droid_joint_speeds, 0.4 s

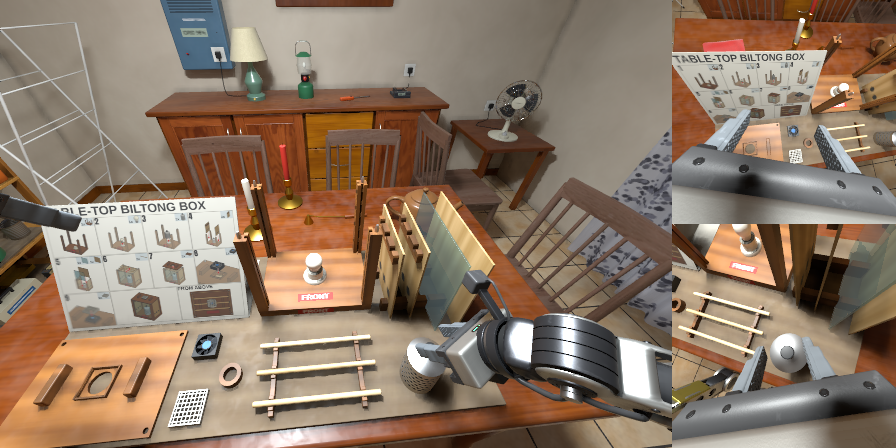R joints 24 65 -55 140 -145 63 34, 336 -158 172, 44 32 -84, 60 -80 0, 50. L joints 113 105 -88 128 -88 79 14, 360 398 405, 56 -10 -82, -18 -98 0, 90. Torso joints 488. Base. Camera 124 4 610, 76 4 -65, 5 -100 0

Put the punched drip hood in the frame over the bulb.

[-0.16, -0.05, -0.08, -0.21, -0.19, -0.24, -0.06, 0.55, 0.00, 0.00, 0.00, 0.00, 0.00, 0.00, 0.00, 0.18, 0.000, 0.000, 0.000, 0.000]
